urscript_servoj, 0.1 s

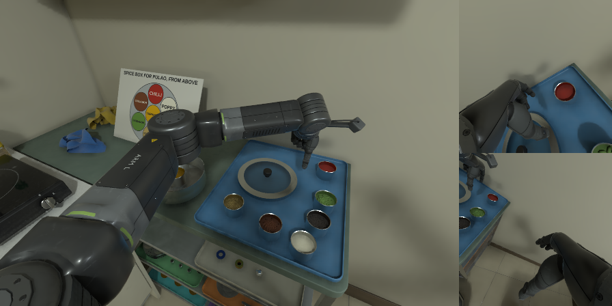R joints 106 58 -71 127 -101 96 -114, 405 -207 232, 0 0 -100, 100 0 0, 96, tips 15 -12 123, 21 106 124, 4 106 125, -13 107 122, -28 104 102. L joints 91 27 -85 76 54 -76 67, 646 149 93, 2 -2 -100, -97 -26 -1, 51, tips 14 -1 125, 15 -92 125, 6 -44 74, -10 -41 66, -22 -39 59. Torso joints 293. Base. Camera 85 49 498, 65 46 -60, 56 -83 -2
servoj([1.8419, 1.0073, -1.2422, 2.2148, -1.7616, 1.6803, -1.9816]) # right
rq_move(0) # right
set_thumb([0.015, -0.012, 0.123]) # right
set_index([0.021, 0.106, 0.124]) # right
set_middle([0.004, 0.106, 0.125]) # right
set_ring([-0.013, 0.107, 0.122]) # right
set_little([-0.028, 0.104, 0.102]) # right
servoj([1.5898, 0.4742, -1.4892, 1.3265, 0.9462, -1.3293, 1.1767]) # left
rq_move(118) # left
set_thumb([0.014, -0.001, 0.125]) # left
set_index([0.015, -0.092, 0.125]) # left
set_middle([0.006, -0.044, 0.074]) # left
set_ring([-0.010, -0.041, 0.066]) # left
set_little([-0.022, -0.039, 0.059]) # left
set_torso([0.293])
set_base([0.000, 0.000, 0.0000])

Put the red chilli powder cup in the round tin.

servoj([1.8445, 1.0067, -1.2400, 2.2138, -1.7586, 1.6819, -1.9821]) # right
servoj([1.5868, 0.3196, -1.4903, 1.1027, 0.9751, -1.2359, 1.0118]) # left
rq_move(119) # left
set_thumb([0.015, -0.001, 0.125]) # left
